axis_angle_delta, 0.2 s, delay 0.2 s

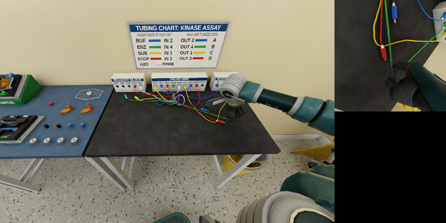R 351 -472 75, -65 -28 -70, 74 -42 -52, 0, tips 33 78 94, 29 111 120, 5 40 64, -10 37 59, -22 37 54. Base. Head -20 46. Camera 129 -33 536, 65 -24 -72, -34 -94 0

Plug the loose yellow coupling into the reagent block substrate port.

position: -0.7 -1.0 -0.1; rotation: -0.06 0.95 -0.29 0.3; thumb: 0.0 0.0 0.1; index: 0.0 -0.5 0.3; middle: 0.0 0.0 0.0; ring: 0.0 0.0 0.1; little: 0.0 0.0 0.0
base: 0.0 0.0 0.0
